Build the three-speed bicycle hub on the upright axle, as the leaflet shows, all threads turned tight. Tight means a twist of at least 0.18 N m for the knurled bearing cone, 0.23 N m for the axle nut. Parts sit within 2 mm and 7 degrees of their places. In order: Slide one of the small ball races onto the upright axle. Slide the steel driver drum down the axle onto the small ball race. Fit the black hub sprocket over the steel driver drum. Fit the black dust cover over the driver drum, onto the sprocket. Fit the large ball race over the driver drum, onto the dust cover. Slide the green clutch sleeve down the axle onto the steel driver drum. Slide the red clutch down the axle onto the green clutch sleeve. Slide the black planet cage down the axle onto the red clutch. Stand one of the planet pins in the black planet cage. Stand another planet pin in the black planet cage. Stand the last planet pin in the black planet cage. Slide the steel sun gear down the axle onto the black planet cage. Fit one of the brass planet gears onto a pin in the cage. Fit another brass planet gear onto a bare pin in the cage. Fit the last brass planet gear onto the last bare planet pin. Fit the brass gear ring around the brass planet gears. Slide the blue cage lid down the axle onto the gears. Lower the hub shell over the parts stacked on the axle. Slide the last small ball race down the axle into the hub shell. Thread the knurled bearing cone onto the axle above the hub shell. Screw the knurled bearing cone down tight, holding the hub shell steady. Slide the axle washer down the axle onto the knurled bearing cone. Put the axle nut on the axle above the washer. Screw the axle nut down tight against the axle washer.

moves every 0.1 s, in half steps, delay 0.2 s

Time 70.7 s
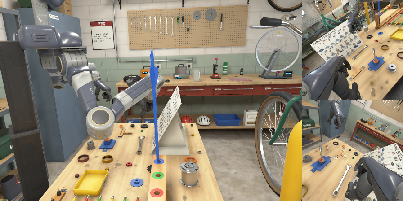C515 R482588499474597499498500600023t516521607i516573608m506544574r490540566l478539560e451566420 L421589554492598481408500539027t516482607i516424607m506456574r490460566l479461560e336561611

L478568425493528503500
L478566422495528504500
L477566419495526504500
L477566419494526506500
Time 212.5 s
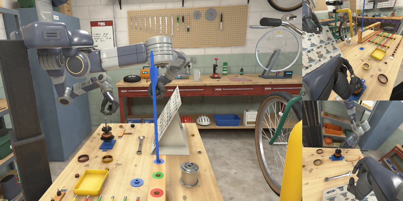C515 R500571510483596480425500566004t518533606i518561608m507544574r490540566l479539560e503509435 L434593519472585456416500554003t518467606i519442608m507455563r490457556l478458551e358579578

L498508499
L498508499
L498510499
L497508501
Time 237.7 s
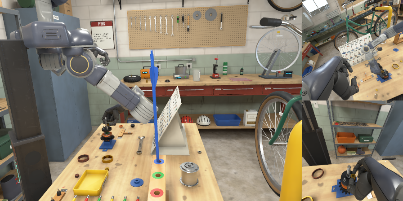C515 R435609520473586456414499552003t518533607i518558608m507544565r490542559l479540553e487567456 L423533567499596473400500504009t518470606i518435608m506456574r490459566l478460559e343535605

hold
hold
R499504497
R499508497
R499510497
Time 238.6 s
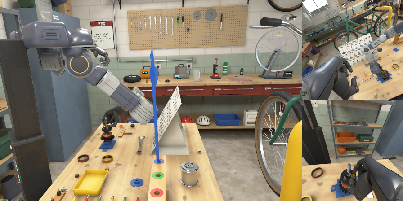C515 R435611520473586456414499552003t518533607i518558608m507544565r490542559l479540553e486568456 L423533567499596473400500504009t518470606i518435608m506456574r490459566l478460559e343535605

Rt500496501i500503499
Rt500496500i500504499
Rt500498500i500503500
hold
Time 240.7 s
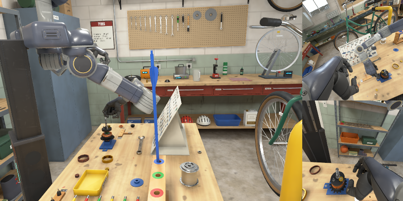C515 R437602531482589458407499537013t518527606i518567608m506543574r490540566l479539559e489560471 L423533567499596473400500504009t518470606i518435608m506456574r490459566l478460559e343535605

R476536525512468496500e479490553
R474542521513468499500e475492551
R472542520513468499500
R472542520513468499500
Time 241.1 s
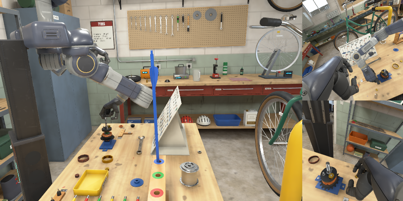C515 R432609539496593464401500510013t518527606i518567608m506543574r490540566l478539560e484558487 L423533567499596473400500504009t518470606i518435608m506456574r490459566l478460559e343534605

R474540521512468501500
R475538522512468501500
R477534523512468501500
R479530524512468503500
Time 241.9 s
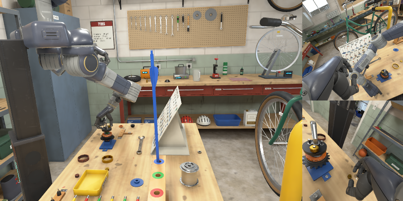C515 R423625550507598481407500464013t518527606i518567608m506543574r490540566l478539560e468557504 L423533567499596473400500504009t518470606i518435608m506456574r490459566l478460559e343534605

hold
hold
hold
hold
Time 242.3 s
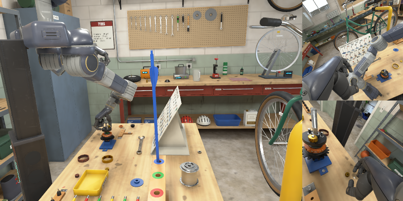C515 R421627553508598484410500456013t518527606i518567608m506543574r490540566l478539560e464557507 L423533567499596473400500504009t518470606i518435608m506456574r490459566l478460559e343534605

R497508491
R492518483
R491528477
R492534480
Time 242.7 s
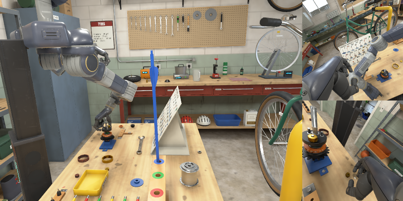C515 R421629552508598484410500457013t518527606i518567608m506543574r490540566l478539560e464557507 L423533567499596473400500504009t518470606i518435608m506456574r490459566l478460559e343534605

R495530487e494508498
R497522493e493502503
R499512497
hold
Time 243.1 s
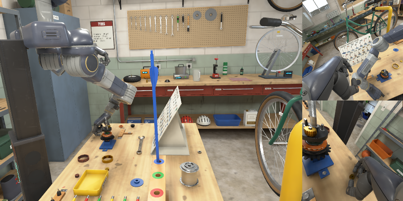C515 R419635549508598484410500457013t518527606i518567608m506543574r490540566l478539560e464560505 L423533567499596473400500503009t518470606i518435608m506456574r490459566l478460559e343535605

hold
Rt500504500i500496500
R499500497t500505500i501495500
hold
Ri501495500
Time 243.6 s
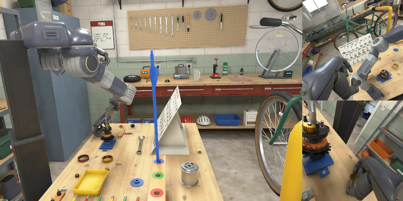C515 R419637549508598484410500457012t518528606i518566608m506543574r490540566l478539560e463560505 L423533567499596473400500503009t518470606i518435608m506456574r490459566l478460559e343534605

Ri500495500
Rt500501500i500495500
Ri499500500
Rt500501499i500498499m500500499l501501499
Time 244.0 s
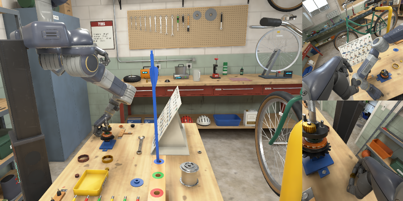C515 R419637549508598484410500457005t518532606i519560608m506543574r490540566l478539560e463561505 L423533567499596473400500504009t518470606i518435608m506456574r490459566l478460559e343535605

Rt500504498i501496498m500500497r500500498l501501498
Rt500506497i501493496r500500497l501500497
Ri501494497m500500497l501500497
Rt500506498i501492497m500500497r500500497
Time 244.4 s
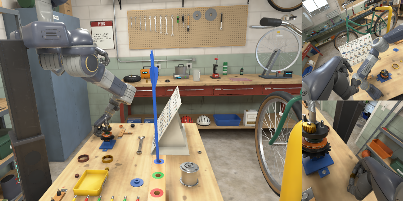C515 R419637549508598484410500457003t518533606i518559608m506543573r490541565l479539558e463561505 L423533567499596473400500504009t518470606i518435608m506456574r490459566l478460559e343535605

Rt500505498i501493497m500500497r500500497l501500498
Rt500503499i501496498m500500497l500500498
Rt500502499m500500497r500500497l500500498
Rm500500497r500501498l500501498
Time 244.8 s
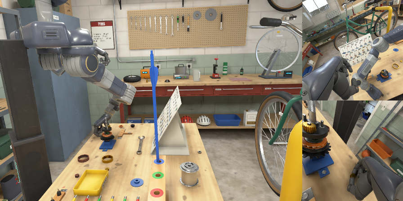C515 R419637549508598484410500457003t518533606i518558608m506544569r490540561l479539555e463560505 L423533567499596473400500504009t518470606i518435608m506456574r490459566l478460559e343535605

Rm500501498e503486509
Rl500501499e509470518
Re508464520
Re505466521
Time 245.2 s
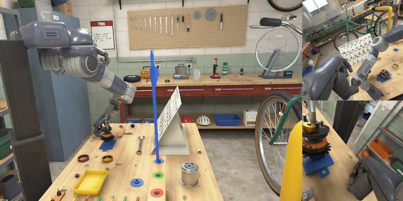C515 R419637548508598484410500456003t518533606i519559608m506544566r490541559l479540553e463559506 L423533567499596473400500504009t518470606i518435608m506456574r490459566l478460559e343535605

Re501466520
Rr499501500e498466521
Rt500503498r499501499e495466521
Rt500502499e493466522
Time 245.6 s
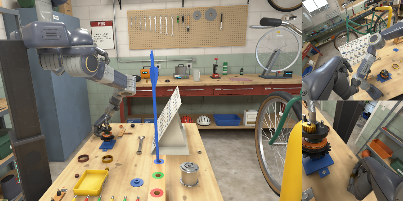C515 R419637549508598484410500457003t518533606i519559608m506544566r490541559l479541553e465549511 L423533567499596473400500504009t518470606i518435608m506456574r490459566l478460559e343534605

Re490468522
Re490478515
hold
hold
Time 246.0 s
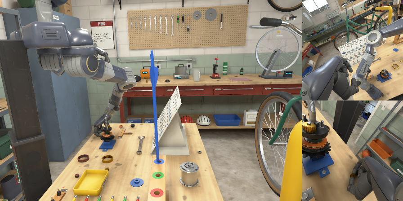C515 R419637549508598484410500457003t518533606i519559608m506544566r490542558l479541553e464543515 L423533567499596473400500503009t518470606i518435608m506456574r490459566l478460559e343534605

hold
R499490494
R499478494
R500468493500492500500e512492496
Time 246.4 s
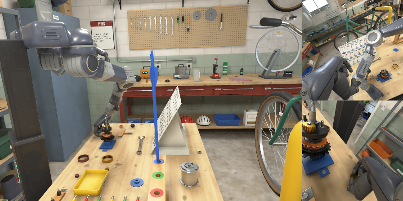C515 R419637548508598484410500457003t518533606i519559608m506544566r490542558l479541553e463543515 L423533567499596473400500504009t518470606i518435608m506456574r490459566l478460559e343534605

R503464488499484502500e510490500
R504460483499474502500
R505458479500468500500
R504458473500464500500
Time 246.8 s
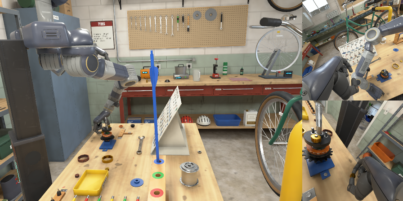C515 R420630547508598485414500449003t518533606i519559608m506544566r490542558l479541553e466540515 L423533567499596473400500503009t518470606i518435608m506456574r490459566l478460559e343535605

R506460470500464500500
R507462468500464500500e504466505
R508464467500464500500e500466507
R506466466500466500500e501470506
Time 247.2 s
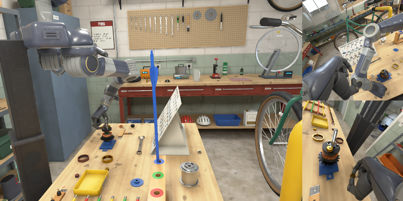C515 R421621542512599488431500428003t518533606i519559608m506544566r490542558l479541553e468534516 L423533567499596473400500504009t518470606i518435608m506456574r490459566l478460559e343535605

R506468463500466500500e502472504
R508470460498464499500
R509470458498464499500
R507472457500466500500
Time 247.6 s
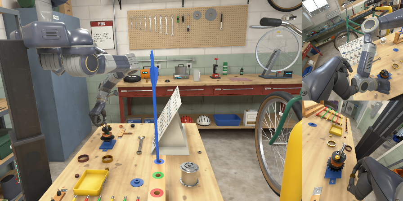C515 R423613534515599492453500412003t518533606i519559608m506544566r490542558l479541553e469526517 L423533567499596473400500504009t518470606i518435608m506456574r490459566l478460559e343535605

R506474458500466500500e502472501
R508476460500464500500e498470503
R510478461500466500500
R508484467500472500500
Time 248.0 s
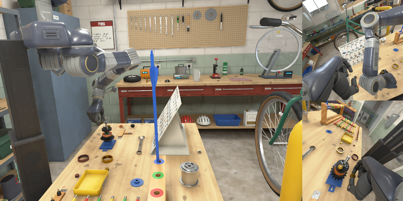C515 R425608526517599496479500402003t518533606i519559608m506544566r490542558l479541553e470520516 L423533567499596473400500504009t518470606i518435608m506456574r490459566l478460559e343535605

R505490475498480499500
R503494485498490499500
hold
hold
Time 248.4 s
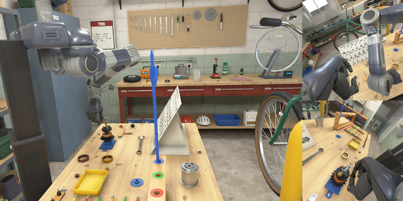C515 R426605520517599499498500400003t518533606i519559608m506544566r490542558l479541553e471516516 L423533567499596473400500504009t518470606i518435608m506456574r490459566l478460559e343535605

hold
R503502495
R510506492
R514510490
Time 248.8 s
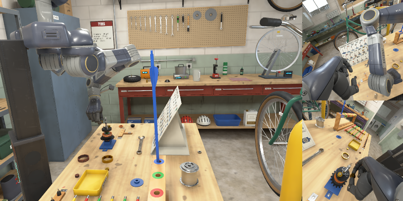C515 R426605520517599499498499400003t518533606i519559608m506544566r490542558l479541553e471516516 L423533567499596473400500504009t518470606i518435608m506456574r490459566l478460559e343535605

R515510488499500497500
R508508491
R503508495
R499506497
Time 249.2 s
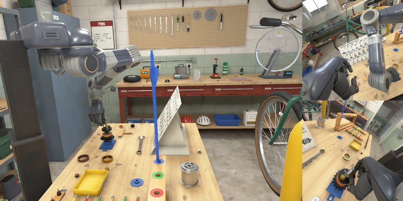C515 R430607518518598499498499400003t518533606i519559608m506544566r490542558l479541553e472517515 L423533567499596473400500504009t518470606i518435608m506456574r490459566l478460559e343535605

R499504497
R498504496e496498502
R499504494e498498503
R501504496e499500502
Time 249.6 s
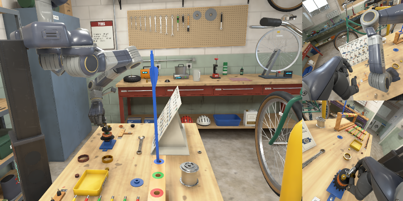C515 R429608518518598499498499400003t518533606i519559608m506544566r490542558l479541553e472518515 L423533567499596473400500503009t518470606i518435608m506456574r490459566l478460559e343535605

R501504498
hold
R499500497
hold
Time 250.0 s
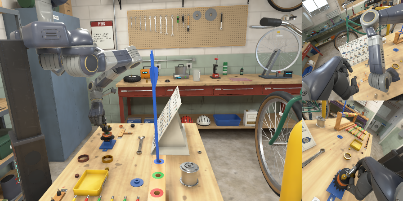C515 R430609518518598499498499400003t518533606i519559608m506544566r490542558l479541553e472518516 L423533567499596473400500504009t518470606i518435608m506456574r490459566l478460559e343535605

hold
R499504497
R499510497
R499510497
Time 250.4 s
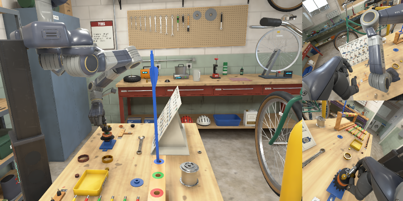C515 R430609518518598499498499400003t518533606i519559608m506544566r490542558l479541553e472518516 L423533567499596473400500504009t518470606i518435608m506456574r490459566l478460559e343535605

R499506497i500497499
R499504497t500501500i500499500
Rt500499500i500501500
Rt500497500i500502499
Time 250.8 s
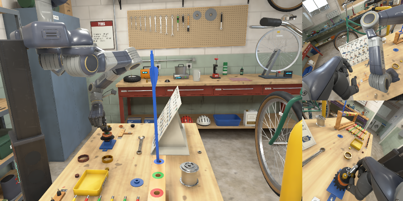C515 R430611518518598499498499400003t518533606i518559608m506544566r490542558l479541553e471519516 L423533567499596473400500504009t518470606i518435608m506456574r490459566l478460559e343535605

R499498497t500496500i500503499
Rt500496501i500503499
Rt500499500i500504500m500500502r500499502l500500501
Rm500499505r500500503
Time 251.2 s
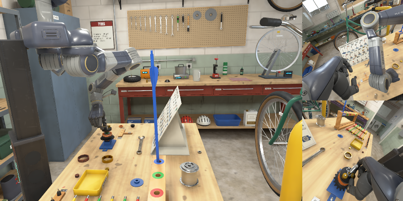C515 R430611518518598499498499400009t518529607i518562607m506544566r490542558l479541553e471519516 L423533567499596473400500504009t518470606i518435608m506456574r490459566l478460559e343535605

Rm500500506r500500504l501498503
Ri499500500m500500505r500500504l501498503
Rm500500504r500500503l501498503
Rr500500502l500500502
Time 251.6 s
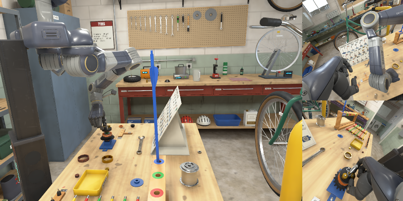C515 R430611518518598499498499400010t518530606i518565608m506544571r490541561l479539555e471519516 L423533567499596473400500504009t518470606i518435608m506456574r490459566l478460559e343535605

Rr500500502l500500502
R499498497
R499488497l500500502
R495476497r500499501
R485468497
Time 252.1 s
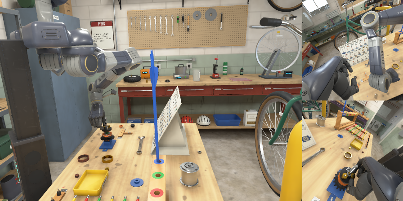C515 R430611518518598499498499400009t518530606i518565608m506544574r490541565l479538558e471519516 L423533567499596473400500504009t518470606i518435608m506456574r490459566l478460559e343535605

R476462496e492476504
R475456495500506500500e492476504
R480452494500512500500e502472497
R494448491501522498500
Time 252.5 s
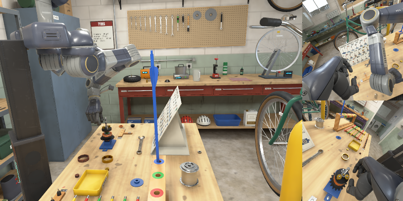C515 R426603518518598499498499400009t518530606i518565608m506544574r490540566l478539559e471516516 L423533567499596473400500504009t518470606i518435608m506456574r490459566l478460559e343535605

R507446486499530497500
R521448480499534497500
R528458476499534497500e546464456
R536466471499534497500e548468450
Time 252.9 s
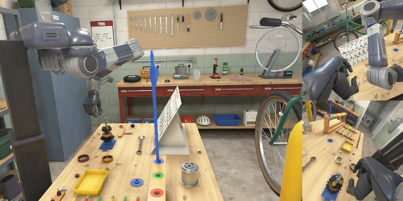C515 R425592516519598495479500402009t518530606i518565608m506544574r490540566l478539559e475509513 L423533567499596473400500503009t518470606i518435608m506456574r490459566l478460559e343535605

R542474466498534499500e553474439
R553484461498534499500e555478429
R562490458498534496500e554480420 L501500496t499503500i499498500
R570500453499534497500e549482413 L503508488503504499500
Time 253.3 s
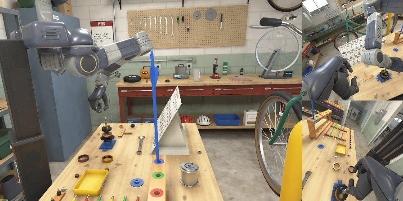C515 R434585509519598490454500411009t518530606i518565608m506544574r490540566l478539559e486502501 L423533567499596473400500504009t518470606i518435608m506456574r490459566l478460559e343535605

R578506449498534499500e545484405 L503518478503510499500t500502500
R582514447498534499500e540490402 L505534465502516501500
R585520446498532499500e532496403 L508552450502524501500
R585524446498528499500e524500408 L509566436501530498500
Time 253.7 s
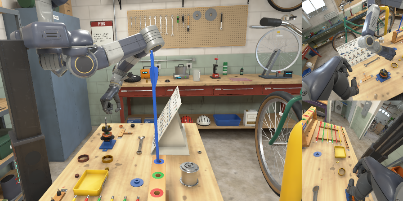C515 R453586498516597484430500429009t518530606i518565608m506544574r490540566l478539559e499497476 L424538563497597475401500511013t517473606i517433608m506456574r490459566l478460559e345538604

R586526447499528497500e515502414 L511574430501532498500
R586526447499528497500e508502424 L512576426503534499500
R585526449498528499500e506510427 L511574423503534499500
R584526448498528499500e506530420 L511574423501532498500
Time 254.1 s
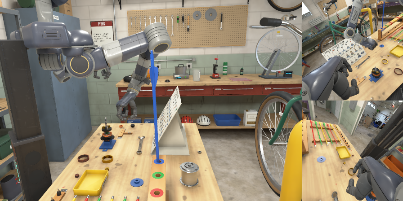C515 R470591487513597480417500444009t518530606i518565608m506544574r490540566l478539559e502497460 L426552550492597477405500531013t517473606i517433608m506456574r490459566l478460559e349546603

R581524448498528499500 L514574422501532498500
R572522454498524499500 L515570421501530498500
R562518462499520497500 L513568420502528497500
R542512473499514497500 L513566420502526497500
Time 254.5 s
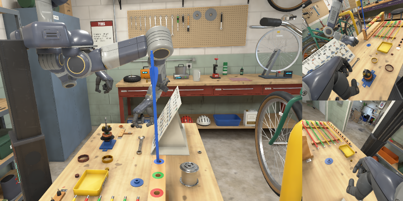C515 R488596476508597477407499463009t518530606i518565608m506544574r490540566l478539559e503502443 L429569533487597480416499554013t517473606i517433608m506456574r490459566l478460559e358555600

R524508482498508499500 L516564419501522498500e564522480
R510504492 L518562416501518498500
L518560413502514497500
L517560415
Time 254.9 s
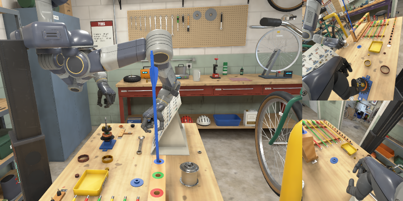C515 R497599471507597475404499472009t518530606i518565608m506544574r490540566l478539559e503505437 L432584515484598485428499570013t517473606i517433608m506456574r490459566l478460559e372562595

L517562417
L516564419501496496500
R497498501 L514566418501494496500
L513566420501490498500
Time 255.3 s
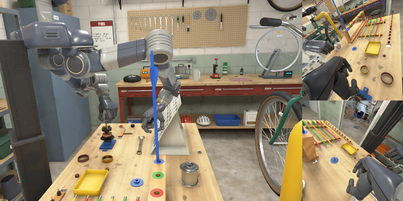C515 R497599471507597475404500472009t518530606i518565608m506544574r490540566l478539559e503505437 L437598496484598487432499573013t517473606i517433608m506456574r490459566l478460559e385568587

L515568421501486498500
L517568422501482496500
L515568424501480496500e508532431
L513562431499480497500
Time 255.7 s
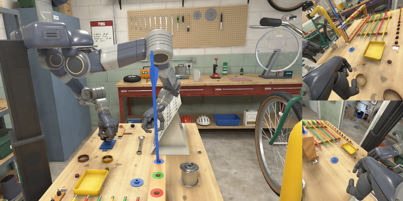C515 R497599471507597475404500472009t518530606i518565608m506544574r490540566l478539559e503505437 L440615476487598487426499567013t517473606i517433608m506456574r490459566l478460559e392579568

L509554443499482497500
L509538462501486498500
L506524477501490498500
L504512491
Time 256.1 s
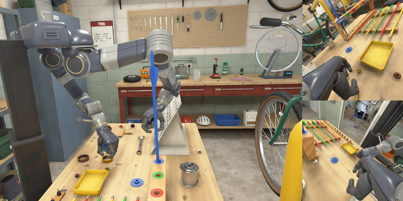C515 R497599471507597475404500472009t518530606i518565608m506544574r490540566l478539559e503505437 L442627463489599487419499558013t517473606i517433608m506456574r490459566l478460559e393584556

L501502498
hold
hold
hold
hold
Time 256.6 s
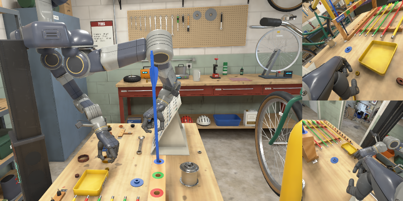C515 R497599471507597475404500472009t518530606i518565608m506544574r490540566l478539559e503505437 L443628461490599486417499556013t517473606i517433608m506456574r490459566l478460559e393584555

R496498502
R495498504
hold
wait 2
L500508493
